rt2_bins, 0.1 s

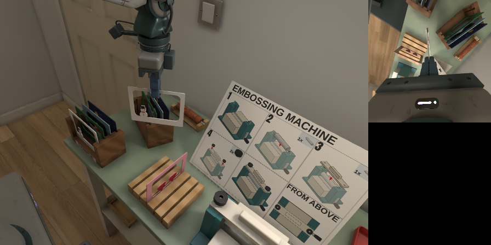R 519 39 273, 2 -2 -100, 77 64 0, 1. Camera 226 -351 608, 54 51 -66, 74 -67 8

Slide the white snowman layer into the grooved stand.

0 132 141 128 128 127 103 255
